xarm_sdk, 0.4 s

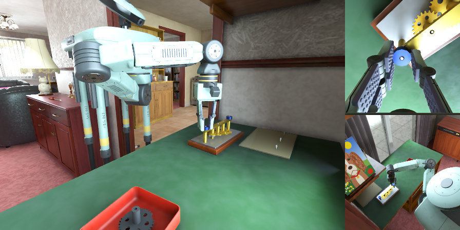R 616 18 895, 0 0 -100, 64 77 0, 23. Base. Camera 931 -485 1083, -67 70 -25, 72 69 -1
arm.set_servo_cartesian([616.0, 18.0, 895.4, -179.9, 0.1, 140.3])
arm.set_gripper_position(166)
base.move(0.0, 0.0, 0.0)

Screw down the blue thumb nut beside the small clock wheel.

arm.set_servo_cartesian([616.1, 17.2, 895.8, -179.9, 0.1, 94.2])
arm.set_gripper_position(239)
base.move(0.1, 0.0, 0.0)
